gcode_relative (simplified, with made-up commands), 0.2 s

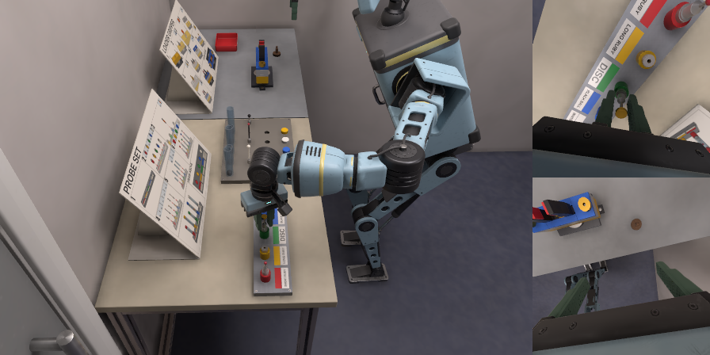R 380 -441 217, 0 0 -100, 0 -100 0, 110. L 510 524 53, 0 1 -100, 92 38 0, 22. Base. Camera 516 1237 935, -1 -71 -70, -100 2 0

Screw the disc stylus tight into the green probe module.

T2 G91 G1 X0.3 Y-0.1 Z-0.9 A0.0 B0.2 C25.1 S21.7
